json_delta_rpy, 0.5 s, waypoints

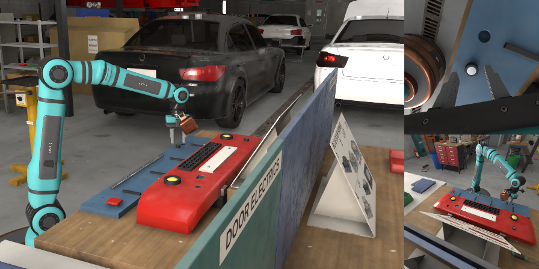R 395 522 36, 0 0 -100, 78 62 0, 44. Camera 1330 -1112 619, -43 86 -28, 89 45 2

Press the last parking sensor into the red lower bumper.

{"arm": {"position": {"x": -0.3, "y": 0.3, "z": -15.7}}}
